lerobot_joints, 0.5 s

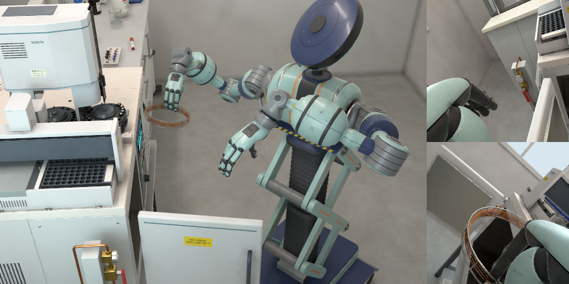R joints -34 42 82 126 104 -95 -34, 255 -498 376, 25 6 -97, 83 51 24, 2, tips 15 37 124, 20 54 126, 4 53 124, -13 56 122. L joints 112 34 -79 109 80 -84 67, 519 43 536, 3 -12 -99, -98 21 -5, 96, tips 15 12 123, 21 -106 124, 4 -106 125, -13 -107 122. Torso joints 336. Camera 1428 771 1441, -60 -55 -58, -67 75 -1
{"right_j1.pos": -33.9, "right_j2.pos": 42.0, "right_j3.pos": 81.8, "right_j4.pos": 125.9, "right_j5.pos": 103.9, "right_j6.pos": -94.6, "right_j7.pos": -34.3, "right_grip.pos": 2, "right_thumb_x.pos": 15.2, "right_thumb_y.pos": 36.7, "right_thumb_z.pos": 124.4, "right_index_x.pos": 20.2, "right_index_y.pos": 54.1, "right_index_z.pos": 126.3, "right_middle_x.pos": 4.2, "right_middle_y.pos": 52.7, "right_middle_z.pos": 124.5, "right_ring_x.pos": -12.5, "right_ring_y.pos": 56.1, "right_ring_z.pos": 121.7, "left_j1.pos": 112.2, "left_j2.pos": 33.5, "left_j3.pos": -79.0, "left_j4.pos": 108.6, "left_j5.pos": 80.4, "left_j6.pos": -83.7, "left_j7.pos": 67.5, "left_grip.pos": 100, "left_thumb_x.pos": 15.1, "left_thumb_y.pos": 12.0, "left_thumb_z.pos": 123.1, "left_index_x.pos": 21.1, "left_index_y.pos": -105.7, "left_index_z.pos": 124.2, "left_middle_x.pos": 4.0, "left_middle_y.pos": -106.2, "left_middle_z.pos": 125.3, "left_ring_x.pos": -12.5, "left_ring_y.pos": -106.9, "left_ring_z.pos": 121.5, "t1.pos": 336.0}

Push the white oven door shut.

{"right_j1.pos": -37.7, "right_j2.pos": 49.4, "right_j3.pos": 94.9, "right_j4.pos": 108.5, "right_j5.pos": 96.6, "right_j6.pos": -99.2, "right_j7.pos": -27.7, "right_grip.pos": 0, "right_thumb_x.pos": 15.4, "right_thumb_y.pos": 57.4, "right_thumb_z.pos": 116.4, "right_index_x.pos": 20.6, "right_index_y.pos": 41.4, "right_index_z.pos": 121.0, "right_middle_x.pos": 4.6, "right_middle_y.pos": 47.4, "right_middle_z.pos": 121.6, "right_ring_x.pos": -12.2, "right_ring_y.pos": 53.1, "right_ring_z.pos": 120.5, "left_j1.pos": 90.3, "left_j2.pos": 55.7, "left_j3.pos": -75.2, "left_j4.pos": 112.1, "left_j5.pos": 89.3, "left_j6.pos": -56.4, "left_j7.pos": 35.9, "left_grip.pos": 100, "left_thumb_x.pos": 15.1, "left_thumb_y.pos": 12.0, "left_thumb_z.pos": 123.1, "left_index_x.pos": 21.1, "left_index_y.pos": -105.7, "left_index_z.pos": 124.2, "left_middle_x.pos": 4.0, "left_middle_y.pos": -106.2, "left_middle_z.pos": 125.3, "left_ring_x.pos": -12.5, "left_ring_y.pos": -106.9, "left_ring_z.pos": 121.5, "t1.pos": 339.5}
